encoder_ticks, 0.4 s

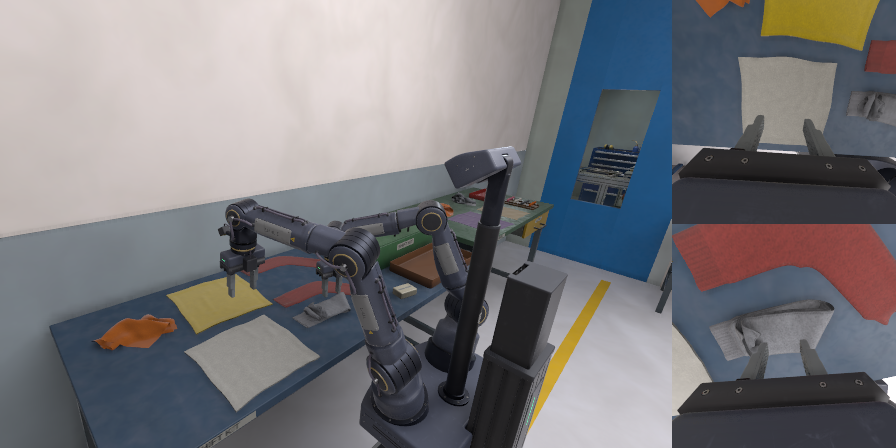R joints -55 42 -25 79 -1 74 45, 438 59 879, 1 -1 -100, -18 -98 1, 45. L joints -6 12 -23 67 -13 91 -18, 447 405 1013, 8 0 -100, 0 -100 0, 56. Torso joints 341. Base. Camera -332 852 1523, 66 -68 -33, -70 -71 6
1419,2530,1768,2942,2038,2885,2563,45,1977,2186,1787,2813,1901,3084,1843,56,341,0,0,2048

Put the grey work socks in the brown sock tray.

1473,2398,1752,3106,2060,2760,2515,48,1977,2186,1787,2813,1901,3084,1842,56,341,0,0,2048
